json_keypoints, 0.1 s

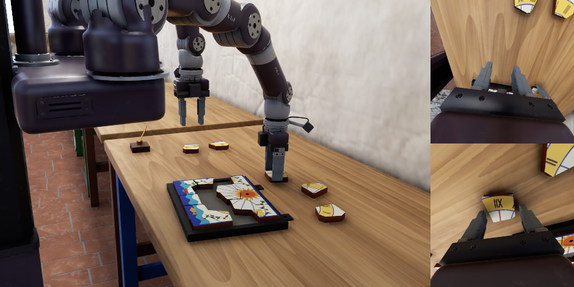R 536 34 25, 0 0 -100, -39 -92 0, 72. L 379 237 145, 0 0 -100, 98 -19 0, 44. Base. Camera -136 -828 431, 47 84 -29, 87 -49 1
{"right": {"points": [536.3, 34.9, 144.8, 553.5, 76.7, 24.6, 518.2, -7.9, 25.1]}, "left": {"points": [378.5, 237.1, 265.2, 410.0, 230.5, 145.3, 347.4, 242.7, 145.2]}, "base": [0.0, 0.0, 0.000]}

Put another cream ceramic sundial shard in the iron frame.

{"right": {"points": [536.1, 34.1, 144.9, 547.5, 62.5, 25.0, 524.2, 6.6, 24.8]}, "left": {"points": [378.6, 237.4, 265.2, 410.0, 230.7, 145.3, 347.4, 242.9, 145.1]}, "base": [0.1, 0.0, 0.000]}
